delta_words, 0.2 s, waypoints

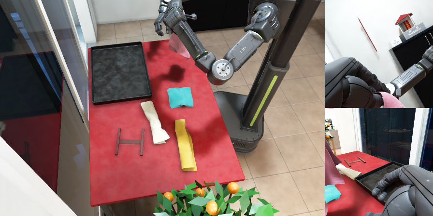R 20 974 1250, 33 72 -61, -79 -14 -60, 26, tips 13 20 104, 20 59 105, 6 59 105, -8 34 55, -18 33 50. L 90 750 1148, 17 76 63, 15 61 -78, 0, tips 11 -35 105, 21 -41 105, 3 -40 106, -8 -36 47, -18 -35 43. Base. Camera 1161, 1 81 59, 100 -1 0

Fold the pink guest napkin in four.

R left 4 near 16 ccw 3 open 1t500500500i500500500m500500500r500500500l500500500 L right 6 down 2 away 4 cw 6t502486495i498505498m501507497r500500500l500501501 B500501500
